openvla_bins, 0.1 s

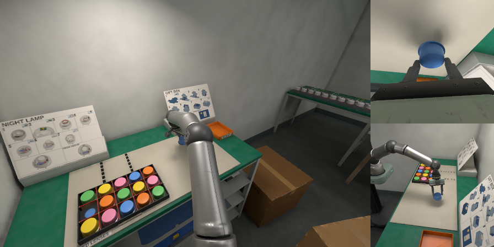R -14 94 1015, 26 60 76, -79 -32 53, 57. Base. Camera 709, 0 -86 -52

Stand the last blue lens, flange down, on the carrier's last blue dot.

115 135 115 129 136 133 119 128 128 128
